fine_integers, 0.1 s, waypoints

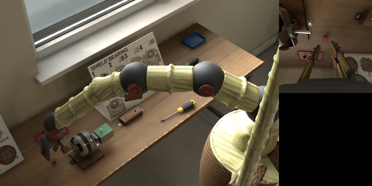R 759 394 80, 31 -2 -95, 5 100 0, 38. Base. Camera -191 965 1493, 44 -55 -71, -78 -62 0
75862,39441,8028,733,28211,-141,3796,0,0,0

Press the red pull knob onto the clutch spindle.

75581,39474,3828,863,28177,-122,3796,23,24,2
